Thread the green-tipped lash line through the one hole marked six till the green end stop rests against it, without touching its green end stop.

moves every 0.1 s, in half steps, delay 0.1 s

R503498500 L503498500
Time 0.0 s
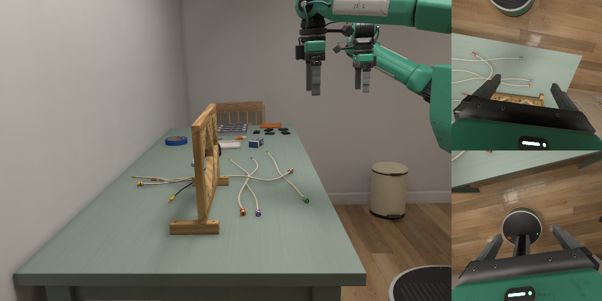C515 R624541603500600500510500600109e651502692 L557529504500600500491500400110e631490449

L503502503500502500500
L503508506500504500493
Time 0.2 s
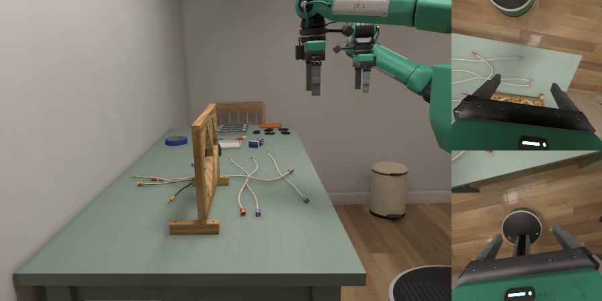C515 R624541603500600500510500600109e651502692 L557529504500600500490500400110e631490449

L500518511500510500500
L498530520501518501493
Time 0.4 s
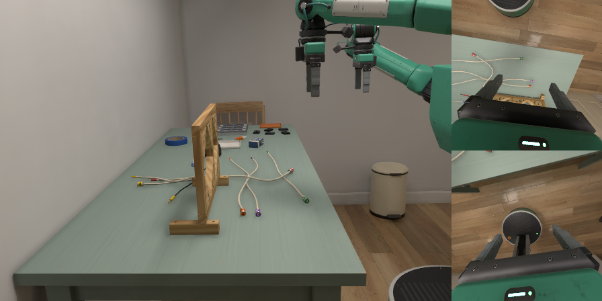C515 R624541603500600500510500600109e651502692 L557530505500600500489500401103e631490449

L497546530501526501500
L497556535501530501491
